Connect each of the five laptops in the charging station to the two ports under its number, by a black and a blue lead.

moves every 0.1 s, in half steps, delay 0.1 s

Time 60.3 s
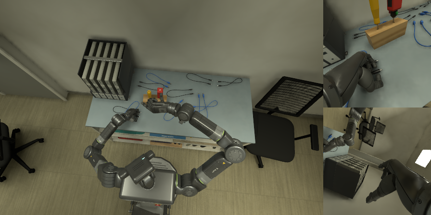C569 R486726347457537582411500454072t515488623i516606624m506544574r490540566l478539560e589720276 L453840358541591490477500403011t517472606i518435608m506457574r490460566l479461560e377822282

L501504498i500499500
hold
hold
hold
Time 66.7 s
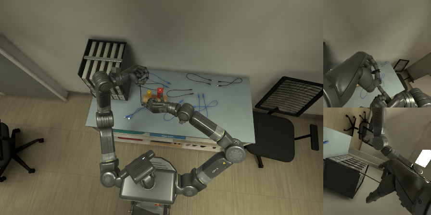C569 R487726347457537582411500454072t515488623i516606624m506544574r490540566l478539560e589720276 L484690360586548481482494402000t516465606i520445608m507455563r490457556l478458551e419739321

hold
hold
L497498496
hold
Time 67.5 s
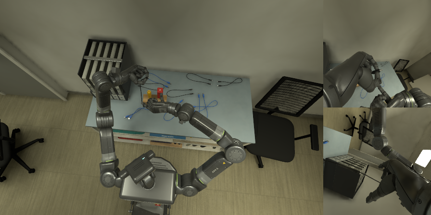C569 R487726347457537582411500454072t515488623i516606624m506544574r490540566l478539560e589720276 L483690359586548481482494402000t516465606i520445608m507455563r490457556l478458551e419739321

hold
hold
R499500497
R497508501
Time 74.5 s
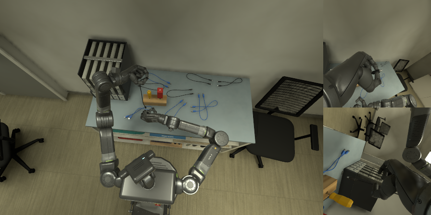C569 R475779350458537583411500454018t517524606i517570608m506544575r490540566l479539560e589771299 L483690359586548481482494402000t516465606i519445608m507455563r490457556l478458551e419739321

hold
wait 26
R499510506498490499500
R500524516499480497500
R502534530499470497500e490544506
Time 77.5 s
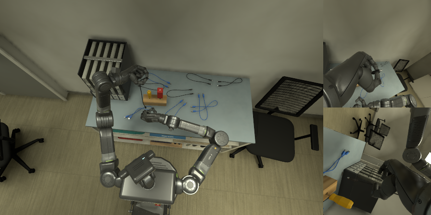C569 R474781351453538580414501449018t517524606i517570608m506544575r490540566l479539560e589770299 L483690359586548481482494402000t516465606i519445608m507455563r490457556l478458551e419739321

R500540534501464498500e474582511
R499546536499458497500e458596516
R498550538502452496500e443580522
R498550538502452496500
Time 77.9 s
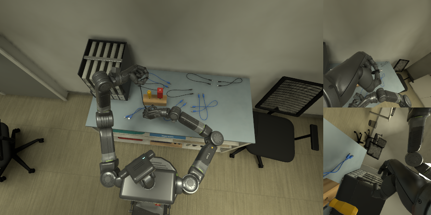C569 R474790358435539565430502429018t517524606i517570608m506544575r490540566l479539560e582785302 L483690359586548481482494402000t516465606i519445608m507455563r490457556l478458551e419739321

R498542533501460498500
R498526521501472498500
R500512509
R499502502
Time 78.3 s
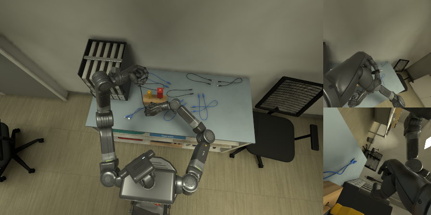C569 R473796362423539550446503416018t517524606i517570608m506544575r490540566l479539560e573791305 L483690359586548481482494402000t516465606i519445608m507455563r490457556l478458551e419739321

hold
hold
hold
hold
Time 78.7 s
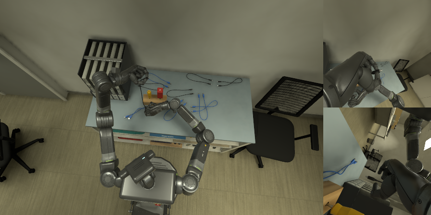C569 R473796362423540551446503416018t517524606i517570608m506544575r490540566l479539560e573791306 L483690359586548481482494402000t516465606i519445608m507455563r490457556l478458551e419739321

hold
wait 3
R488496505
R478496511502500501500
R470496514
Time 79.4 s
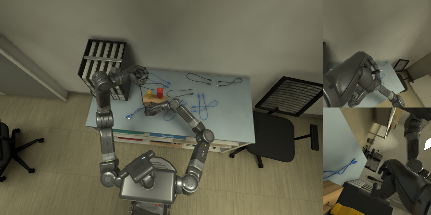C569 R472796363424540551446503416018t517524606i517570608m506544575r490540566l479539560e571790307 L483690359586548481482494402000t516465606i519445608m507455563r490457556l478458551e419739321

R474498511
R483496507
hold
R500498500
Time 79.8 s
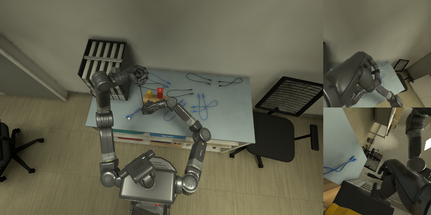C569 R467796365423539551446504416018t517524606i517570608m506544575r490540566l479539560e567790308 L483690359586548481482494402000t516465606i519445608m507455563r490457556l478458551e419739321

hold
hold
hold
hold
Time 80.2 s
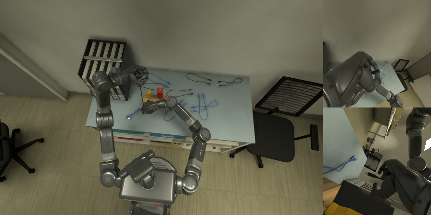C569 R468796366423539551446504416018t517524606i517570608m506544575r490540566l479539560e567790308 L483690359586548481482494402000t516465606i519445608m507455563r490457556l478458551e419739321

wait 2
Rt500502500i500497500
Rt500504500i500495500
hold
Rt501504500i501495500
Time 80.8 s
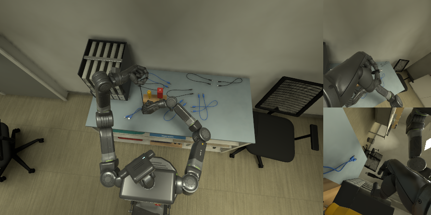C569 R468796366423539551446504416013t517527606i517566608m506544575r490540566l479539560e567790308 L483690359586548481482494402000t516465606i519445608m507455563r490457556l478458551e419739321

Ri501495500
Ri501495500
Rt500502500i500495500
Rt499503500i500495500
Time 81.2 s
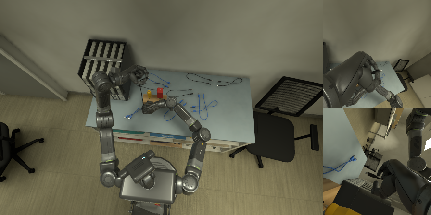C569 R468796366423539551446504416007t518530606i518561608m506544575r490540566l479539560e567790308 L483690359586548481482494402000t516465606i519445608m507455563r490457556l478458551e419739321

Rt500503500i501495500
Rt500504500i501495500
Rt500504500i500495500
Rt500504500i500495500
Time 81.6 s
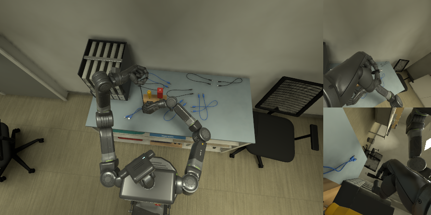C569 R468796366423539551446504416000t518534607i519555608m506544575r490540566l479539560e567790308 L483690359586548481482494402000t516465606i519445608m507455563r490457556l478458551e419739321

Rt500503500
Rt500500499i500497498
Rt501505497i502493496m500500498r500500498l500500498
Rt501509495i502490494m500500497r500500497
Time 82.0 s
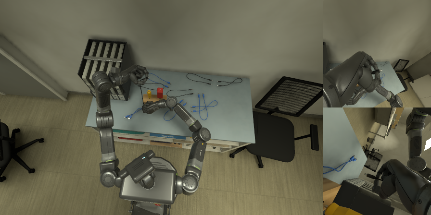C569 R468796366423539551446504416000t518535606i519552608m506544574r490540565l479539559e567790308 L483690359586548481482494402000t516465606i519445608m507455563r490457556l478458551e419739321

Rt501511494i502489493m500500497l500500497
Rm500500497r500500497
Rt501511495m500500497r500500497l501501497
Ri502490494m500500497
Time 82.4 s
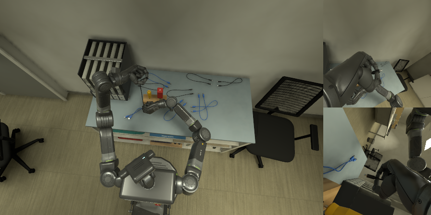C569 R468796366423539551446504416000t518536606i520551607m506544570r490540562l479539556e567790308 L483690359586548481482494402000t516465606i519445608m507455563r490457556l478458551e419739321

Ri502489493m500500497r500500497l501501498
Rt501511494m500500497l500500498
Rt501512494m500500497r500501497l500500498
Rm500500497l500500498
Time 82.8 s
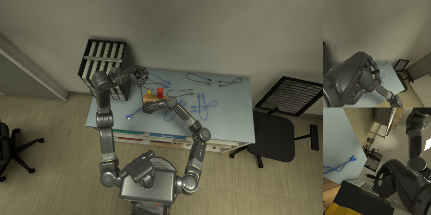C569 R468796366423539551446504416000t518536606i519551608m506544566r490540558l479540553e567790308 L483690359586548481482494402000t516465606i519445608m507455563r490457556l478458551e419739321

hold
Rm500501498r500501499l500501499
hold
hold
Rm500501499r499501499l500501499
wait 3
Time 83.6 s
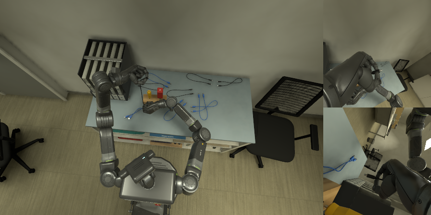C569 R468796366423539551446504416000t518536606i519551608m506546563r490542556l478542551e567790308 L483690359586548481482494402000t516465606i519445608m507455563r490457556l478458551e419739321

hold
hold
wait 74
R500494491492506494500 L486516492500498500500
R500490484482512486500 L468536488500496500500
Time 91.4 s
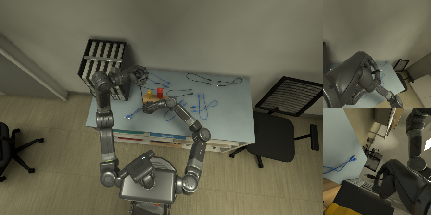C569 R468796365425542552444502417000t518536606i519551608m506546563r490542556l478542551e567790308 L482692359586548482483494402000t516465606i519445608m507455563r490457556l478458551e418740321

R498484478473520479500e512450507 L445564484500494500500
R497484476468522476500e511438508 L430582478502494501500t500495497i501505497
R499482477466524475500 L424596477502492501500t500494497i501506497
R499484477465524477500 L425602476502492501500t501493496i502507496
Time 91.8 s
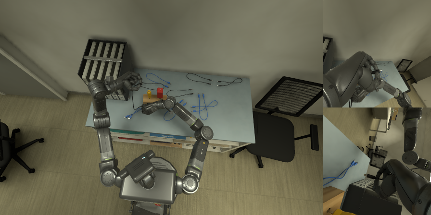C569 R468794361439561551434496425000t518536606i519551608m506546563r490542556l478542551e570779310 L471706356587548486487495401000t515465606i519445608m507455563r490457556l478458551e407757324

R499482477465526477500 L431608477502492501500t501492496i502508495
R499484477466526475500 L439612479501492503500t502491495i502509494
R499484477464526474500 L449616482501492503500t502490495i501510494
R499486477464524474500 L457618484501492503500t502489494i501511493
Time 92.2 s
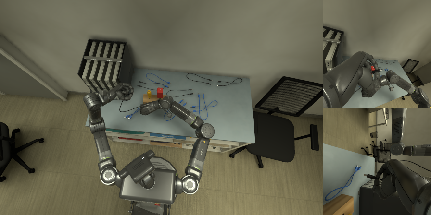C569 R468792357461582541420492441000t518536606i519551608m506546563r490542556l478542551e568768311 L457730352587549493494496400000t516465606i521445607m507455563r490457556l478458551e394778319

R499486477463524476500e472444506 L465622486502492501500i500510494
R499486477464526474500 L470624488501492503500t501491495i500509495
R500486479466526475500 L471622487503492504500t501495497i501506496
R502486479466526475500 L466622487506496510500t501496498i501505497e464600424
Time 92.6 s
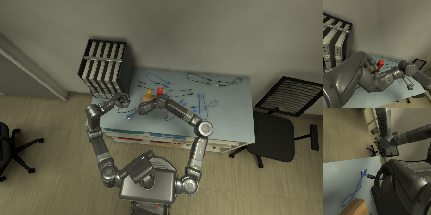C569 R468791353480594527411494455000t518536606i519551608m506546563r490542556l478542551e562758312 L452751351587549498499497400000t516465606i519445608m507455563r490457556l478458551e385799308

R509478480462532477500 L455614483514504521500e462582423
R524464481462540482500 L448606479519516533500
R550442488471552496500 L448596474522524544500t500496498
R578422494482562508500e587450456 L466576475519530544500
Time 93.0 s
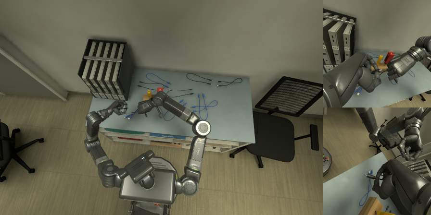C569 R474783349494600507401495485000t518536606i519551608m506546563r490542556l478542551e562750311 L440775347574567497489508401000t516465606i519445608m507455563r490457556l478458551e377812293

R596410499491568518500 L524532485498520521500t500495498i501507496
R600406499492568519500 L584490500474506493500t501493497i502508495
R598406500493568521500 L620460512457492470500t501495498i502507496e574484583
R597406502494568520500 L627448518453486461500i501506496e590488582
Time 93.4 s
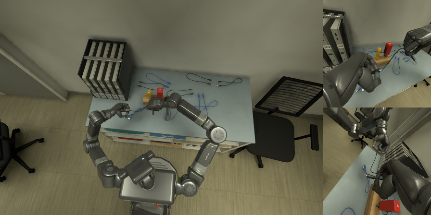C569 R491768349486599506404485525000t518536606i519551608m506546563r490542556l478542551e582741298 L452775346575565486484496401000t516465606i521445608m507455563r490457556l478458551e382810299

R593408500494568520500 L623444516454482459500t501494497e594492571
R594404498494568520500 L622442513455482458500t501492496i500508495
R595404496494568520500e553456413 L623442511453480457500t501491495i501509494
R594406498494568520500 L622444513453480457500t502490495i502510493
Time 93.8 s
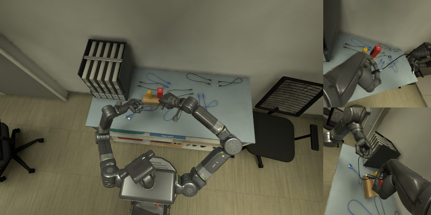C569 R508750350477597511427475564000t518536606i519551608m506546563r490542556l478542551e595733282 L476763349591536479491469405000t516465606i519445608m507455563r490457556l478458551e400808312

R593408500494568520500 L620444512455480458500t502489494i502512492
R589410500494566520500 L613446513458482459500
R572426497494554515500 L591458508465486468500e570490517
R549446497497540510500 L563470504476490478500i501511493e535486512
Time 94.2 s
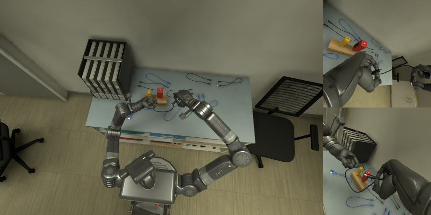C569 R526733350470594519466471590000t518536606i519551608m506546563r490542556l478542551e600727269 L500752352599505485490445417000t516465606i520445608m507455563r490457556l478458551e418806318

R526470498497522505500 L530482503486492488500e508488506
R507486499 Lt501493497i500507496
Lt500496498i499504497
R496498498501500498500 L496500498501500498500
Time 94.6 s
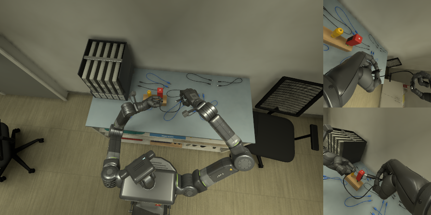C569 R529730350470593520473471592000t518536606i519551608m506546563r490542556l478542551e600726267 L503750353599500487490442419000t516465606i520445608m507455563r490457556l478458551e419805319

Lt501496498i500505496
Li501506496
hold
hold
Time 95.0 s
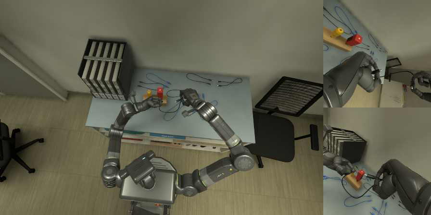C569 R529730350471593521473471592000t518536606i519551608m506546563r490542556l478542551e600726267 L503751353599500487489442419000t516465606i519445607m507455563r490457556l478458551e419805318

R496498498
R496498500
R494498499 L497498501
R496498498
hold
